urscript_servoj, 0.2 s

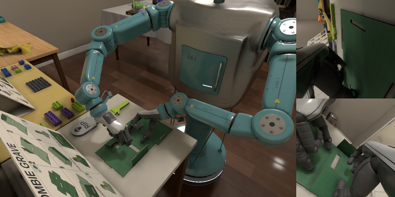R joints 86 31 -98 70 -49 47 105, 553 -82 783, 0 17 -99, 1 99 17, 27, tips 16 18 106, 16 77 108, 6 44 74. L joints 67 19 -96 106 0 -48 8, 483 -69 771, 75 -2 -66, 1 100 -2, 40, tips 9 -10 124, 12 -86 125, 6 -44 73. Torso joints 229. Base. Camera 805 279 1337, -59 -52 -62, -65 76 -1
servoj([1.5042, 0.5363, -1.7135, 1.2225, -0.8564, 0.8159, 1.8395]) # right
rq_move(183) # right
set_thumb([0.016, 0.018, 0.106]) # right
set_index([0.016, 0.077, 0.108]) # right
set_middle([0.006, 0.044, 0.074]) # right
servoj([1.1608, 0.3394, -1.6748, 1.8555, -0.0044, -0.8443, 0.1397]) # left
rq_move(148) # left
set_thumb([0.009, -0.010, 0.124]) # left
set_index([0.012, -0.086, 0.125]) # left
set_middle([0.006, -0.044, 0.073]) # left
set_torso([0.229])
set_base([0.000, 0.000, 0.0000])

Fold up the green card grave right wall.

servoj([1.4732, 0.5037, -1.7078, 1.1794, -0.8539, 0.8068, 1.8142]) # right
rq_move(178) # right
set_thumb([0.016, 0.015, 0.107]) # right
set_index([0.016, 0.078, 0.108]) # right
servoj([1.1632, 0.3329, -1.6913, 1.8227, 0.0242, -0.8303, 0.1304]) # left
rq_move(142) # left
set_thumb([0.015, -0.008, 0.124]) # left
set_index([0.015, -0.086, 0.126]) # left
set_base([0.000, 0.000, -0.0002])
